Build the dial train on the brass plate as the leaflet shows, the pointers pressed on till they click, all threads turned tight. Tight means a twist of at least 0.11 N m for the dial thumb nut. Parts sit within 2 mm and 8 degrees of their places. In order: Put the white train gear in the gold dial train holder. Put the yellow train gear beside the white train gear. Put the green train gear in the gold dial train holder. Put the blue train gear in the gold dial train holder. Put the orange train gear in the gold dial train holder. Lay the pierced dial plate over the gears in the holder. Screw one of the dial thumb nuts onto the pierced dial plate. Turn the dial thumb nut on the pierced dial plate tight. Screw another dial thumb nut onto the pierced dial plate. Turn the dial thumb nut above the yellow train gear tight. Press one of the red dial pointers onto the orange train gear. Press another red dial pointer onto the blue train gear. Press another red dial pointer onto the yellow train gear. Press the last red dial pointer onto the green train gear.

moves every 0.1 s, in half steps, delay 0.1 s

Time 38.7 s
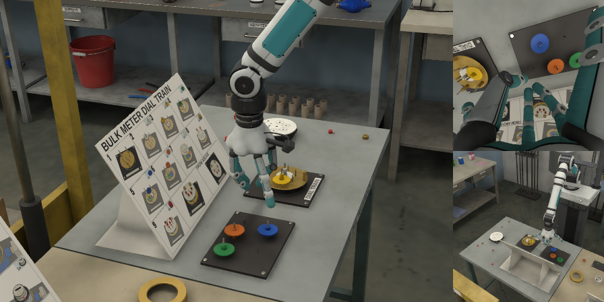C528 R508686551502600502400502496015t500485647i612463629m509512647r491513647l387463629e575549535

R452504412498478502500
R455508420498482502500
R465512433498488502500
R474514451498492502500
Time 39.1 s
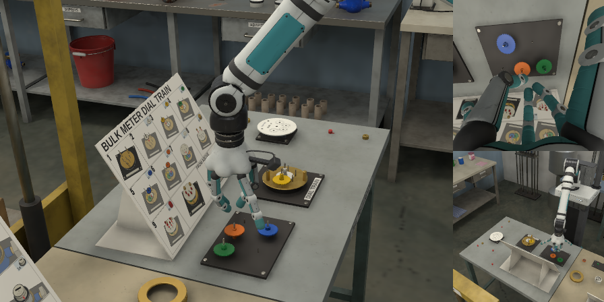C528 R497688533500600501402501481015t500485647i612463629m509512647r491513647l387463629e570554526

R485516470
R494512487498498500500
R499504496
R502500502
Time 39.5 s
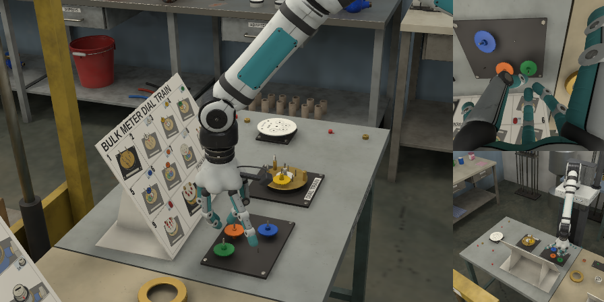C528 R494691527500600500402500478015t500485647i612463629m509512647r491513647l387463629e568557524

hold
hold
hold
R504512501
